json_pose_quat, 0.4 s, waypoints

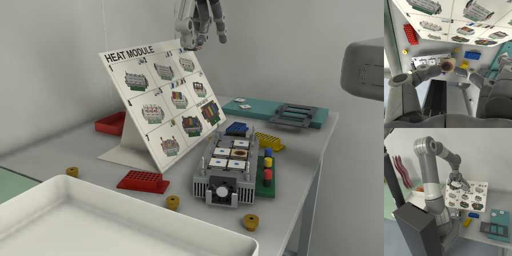R 495 166 274, 1 -2 -100, 42 -91 2, 26, tips 0 -27 158, 30 114 165, 0 23 160, -30 116 164. Base. Camera -67 699 361, 69 -64 -35, -68 -73 0
{"arm": {"position": [0.495, 0.166, 0.274], "rotation": [0.011, 0.976, 0.216, 0.002], "gripper": 0.026, "thumb": [0.000, -0.027, 0.158], "index": [0.030, 0.114, 0.165], "middle": [0.000, 0.023, 0.160], "ring": [-0.030, 0.116, 0.164]}, "base": [0.000, 0.000, 0.000]}

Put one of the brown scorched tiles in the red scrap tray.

{"arm": {"position": [0.598, 0.189, 0.331], "rotation": [0.012, 0.984, 0.176, 0.002], "gripper": 0.011, "thumb": [0.000, -0.020, 0.155], "middle": [0.000, 0.011, 0.155]}}
